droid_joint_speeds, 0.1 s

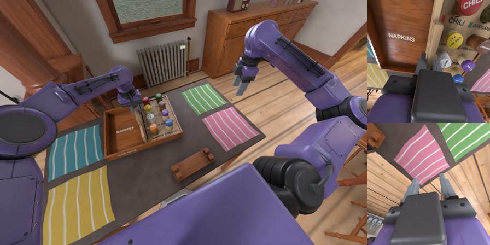R joints 115 86 84 105 -32 -138 7, 425 -455 263, 0 -1 -100, 91 -42 0, 54. L joints 114 -6 39 55 -13 -81 57, 605 18 137, 0 1 -100, -7 -100 -1, 16. Torso joints 735. Base. Head -25 55. Camera 116 -31 640, 52 -24 -82, -42 -91 0

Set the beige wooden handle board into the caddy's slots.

[0.00, 0.00, 0.00, 0.00, 0.00, 0.00, 0.00, 0.42, -0.03, -0.01, -0.01, -0.01, -0.01, 0.03, -0.01, 1.00, 0.000, 0.000, 0.000, 0.00, 0.00, 0.00]
